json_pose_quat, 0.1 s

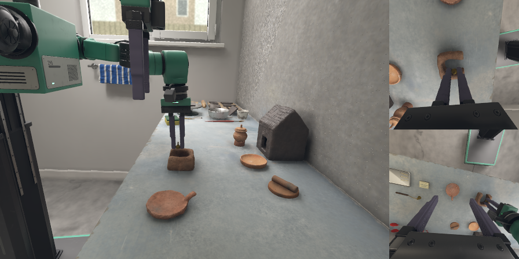R 398 -333 246, 0 0 -100, 0 100 0, 80. L 472 -141 66, 5 -4 -100, -99 13 -5, 14. Camera 441 -699 284, 13 95 -29, 99 -13 3
{"right": {"position": [0.398, -0.333, 0.246], "rotation": [0.001, 0.000, -1.000, -0.001], "gripper": 0.080}, "left": {"position": [0.472, -0.141, 0.066], "rotation": [0.005, -0.660, 0.750, -0.029], "gripper": 0.014}}

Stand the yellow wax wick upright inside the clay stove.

{"right": {"rotation": [0.000, 0.000, -1.000, 0.000]}, "left": {"gripper": 0.012}}
